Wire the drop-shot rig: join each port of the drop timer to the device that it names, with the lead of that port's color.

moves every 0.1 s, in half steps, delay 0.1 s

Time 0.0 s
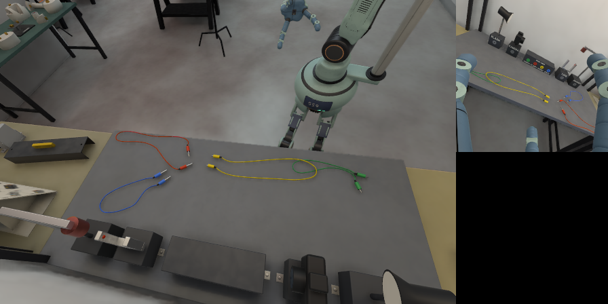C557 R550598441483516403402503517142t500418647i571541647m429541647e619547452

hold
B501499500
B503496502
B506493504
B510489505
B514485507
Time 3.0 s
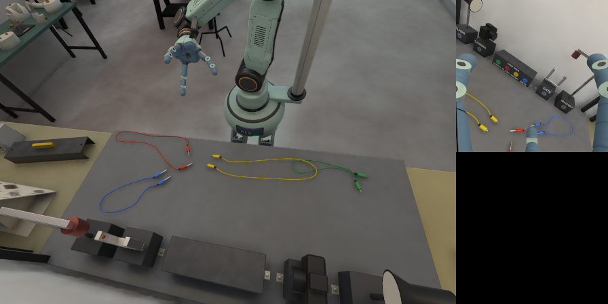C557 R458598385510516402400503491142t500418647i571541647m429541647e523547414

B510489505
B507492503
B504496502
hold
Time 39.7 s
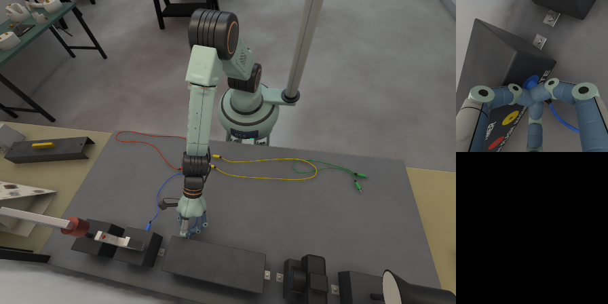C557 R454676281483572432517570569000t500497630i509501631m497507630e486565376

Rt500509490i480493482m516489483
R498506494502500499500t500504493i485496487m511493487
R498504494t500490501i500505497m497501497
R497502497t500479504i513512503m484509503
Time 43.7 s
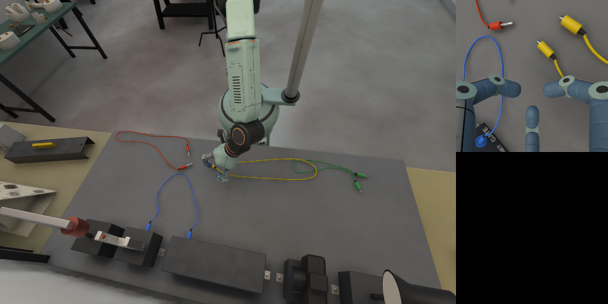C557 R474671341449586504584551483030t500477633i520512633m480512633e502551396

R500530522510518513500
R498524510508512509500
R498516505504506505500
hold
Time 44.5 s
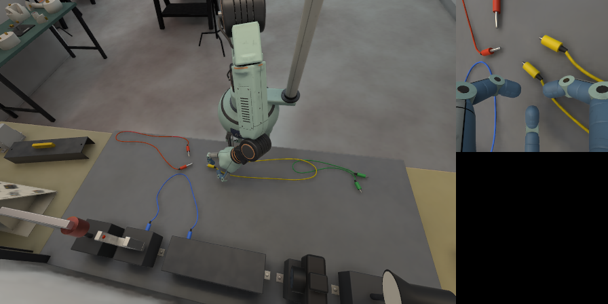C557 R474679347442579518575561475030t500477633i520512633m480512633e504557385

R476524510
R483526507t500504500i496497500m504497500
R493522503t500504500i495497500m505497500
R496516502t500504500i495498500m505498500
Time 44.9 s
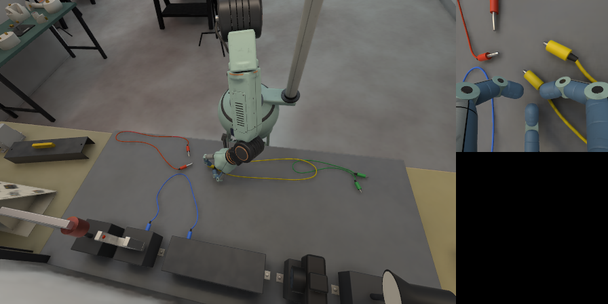C557 R469684349442579519575561475022t500480633i516509633m484509633e502558382

R498512501t500504500i496498500m505498500
R498510501t500504500i496498501m505497500
R499508498t500504500m504497500
R499508498t500505500i497500502m505497500
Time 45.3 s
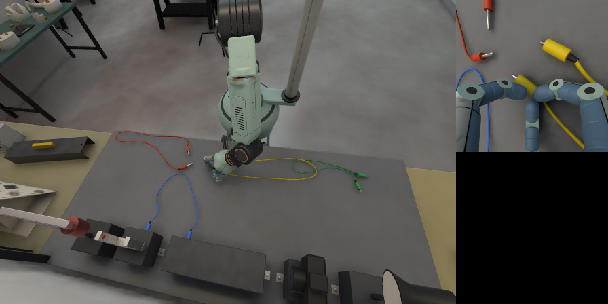C557 R469686349442579518575561475009t500485633i510504631m489507633e502560380

R497510499i497500502m505497500
Rt500504500i497500502m505497499
Rt500503501i497500502m501500499
Ri497500502
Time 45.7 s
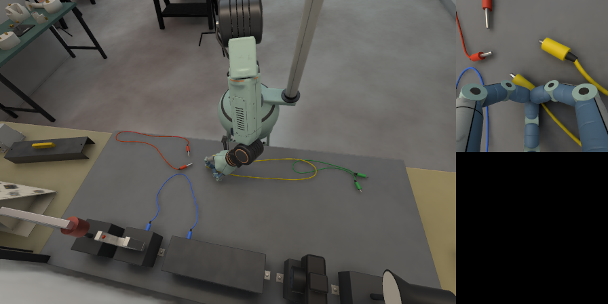C557 R469687349442579518575561475001t500490631i507502631m493503634e502560379

R496500502t500504501
R498488501t500505500i495499500
R498478501t500506499i494498499
R498472501t500507499i494497499
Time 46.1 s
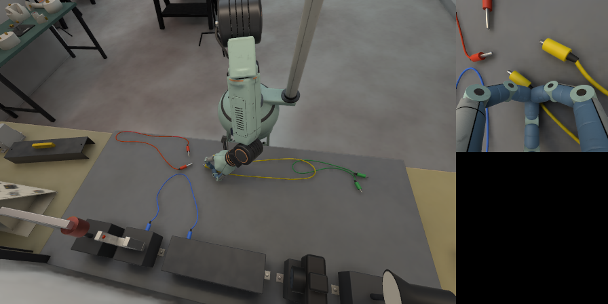C557 R468686349442579518575561475000t500492634i506503634m492504634e502560380

R500468500t500507498
R500466500t500506495i493495494m506496496
R500466500t500513489i484490485m515491488
R500470500t500508493i492494491m510494493
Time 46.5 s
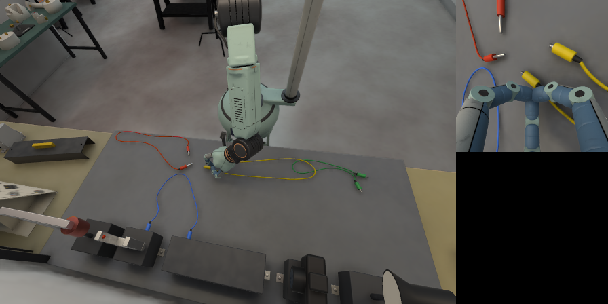C557 R468679349442579518576561475000t500494636i505504636m492505634e502556386

R500480500t500509492i490493490m511494492
Rt500507494i492495493m508495494
Rt500504496i495497495m505497496
Rt500502497i497498497m503498498
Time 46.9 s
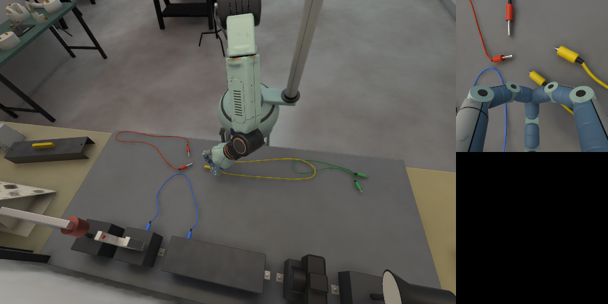C557 R468675349442579518576561475000t500494634i505504634m493504633e502554389

Rt500503497
Rt500503497i497499497
R501504497t500498498i501501498m499500499
R500506496t500488500i509506499m491505499
R502506495t500483501i514509500m486508500
R502508495t500486500i513508500
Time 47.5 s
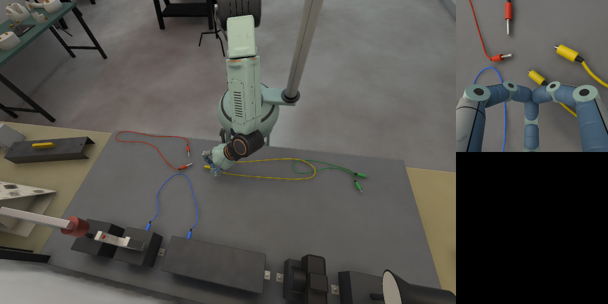C557 R468676349442579518575561475004t500489633i508506632m491504632e502555388

R500508496t500493499i508504500
R500506496
R501506497t500500499m500501500
R503508497
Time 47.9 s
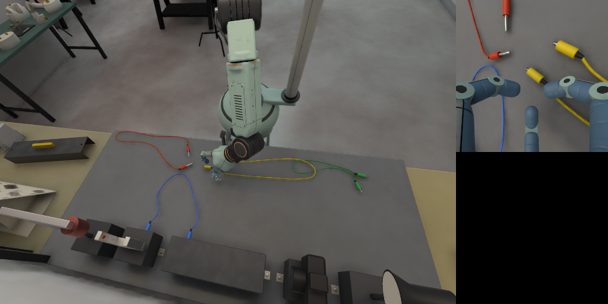C557 R469677348442579518575561475032t500476633i520513633m479511633e502556386

R502508495t500501500
R500506496t500501500i500499500
Rt500501500
hold
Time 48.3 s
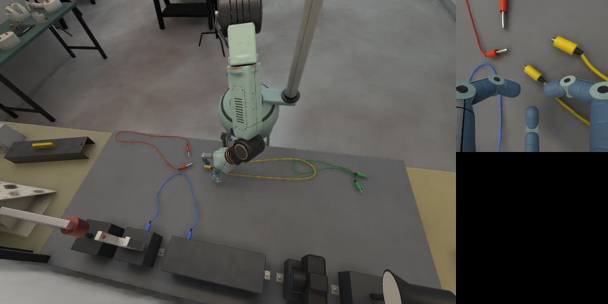C557 R469679347442579518575561475032t500476633i520513633m480512633e502557385

hold
R491510504
R482520508t500505500i496498500m504497500
R481526506
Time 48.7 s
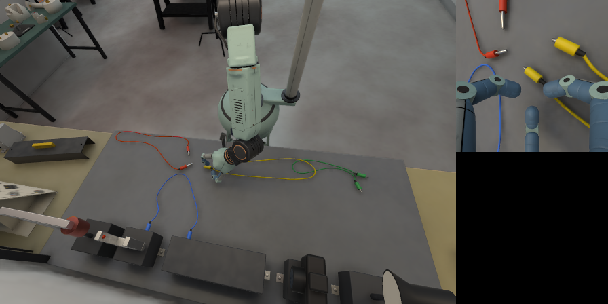C557 R468680347442579518575561476031t500477632i520512633m480512633e502557384

R484526504i496497500m505497500
R493522503t500503500i496497500m505498500
R496516502t500503500i496497500m505498500
R498512501t500503500i496498500m505497500
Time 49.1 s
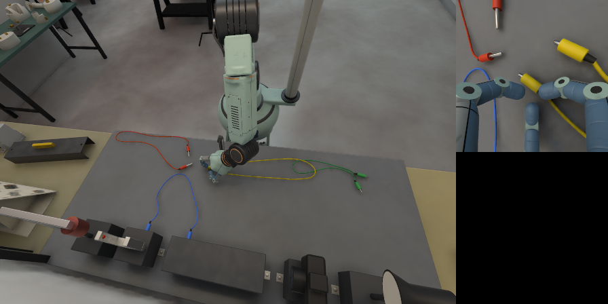C557 R465685348442579518575561475018t500482633i515508632m485508633e501559380

R500510500t500504500i496499501m505497500
R500508500t500504500i497500502m505497500
R497508499t500504500i497500502m505497499
R497510499t500504500m505497499
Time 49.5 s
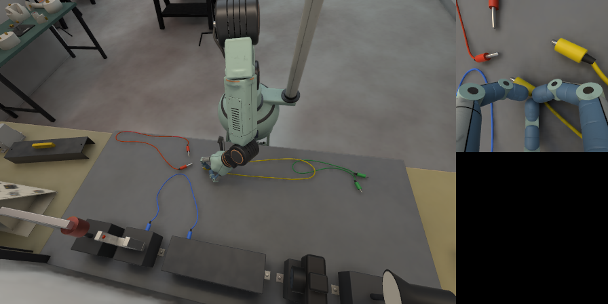C557 R465686348442579518575561475006t500486632i509503630m491505633e501560379

Ri497501503m505497500
Rt500499500m500500499
R497510499t500499500i497501503m500500499
Ri497501503
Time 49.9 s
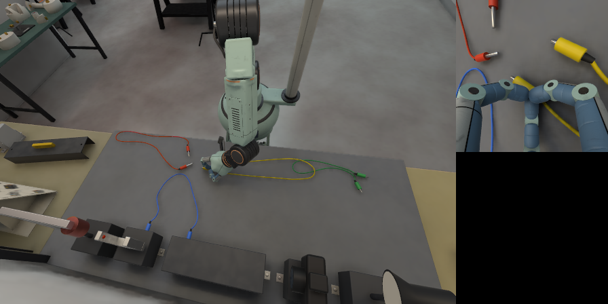C557 R465687348442579518575561475003t500487632i507500630m492504633e501560379

Rt500503499i498502500m506497496
Rt500509495i491498493m514492489
Rt500515490i484494485m521489480
R498502501t500514490i482493483m522488478
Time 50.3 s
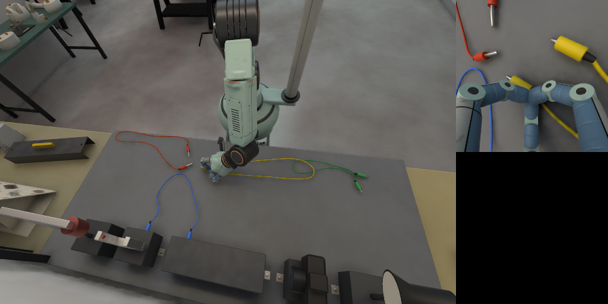C557 R465687348442579518575561475000t500489630i506499630m494502632e501560378

R498496501t500514491i481493483m520490481
R498492501
R500488500
R500486500t500503502i497502502m501500501
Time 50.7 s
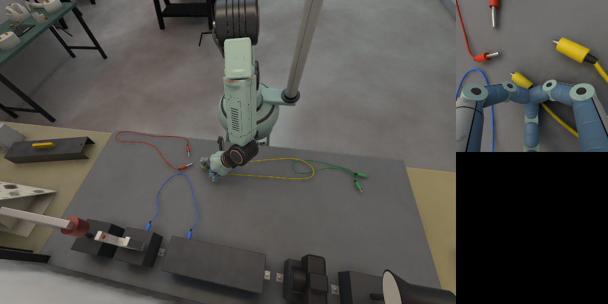C557 R465686348442579518575561475000t500491630i506500630m496502631e501560379

hold
R500498500t500503502m501500501
Rt500503498i496499498m504498497
Rt500503497i495498497m505497496
R499492503t500503497m506496496
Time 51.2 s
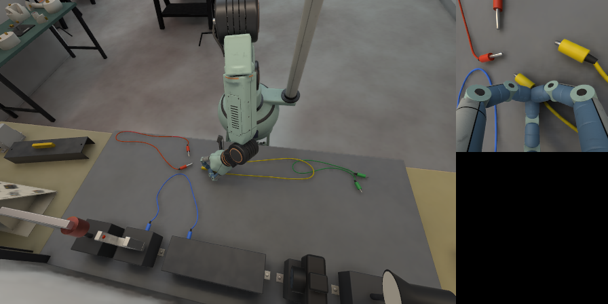C557 R465685348442579518575561475000t500491634i506503634m494504634e501559381

R500480504
R501472506
R501472508m505497496
R501474508i496498497m504497496
